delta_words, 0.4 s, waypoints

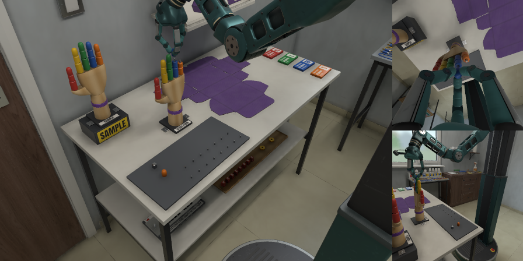R -78 477 952, 0 100 0, 99 0 -16, 10, tips 0 -12 151, 12 7 151, -12 7 151. Base. Camera 790, 0 66 75, 100 1 0

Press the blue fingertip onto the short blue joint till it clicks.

R down 33 tipaway 0 open 7t500522486i471483476m529483477 B500500500
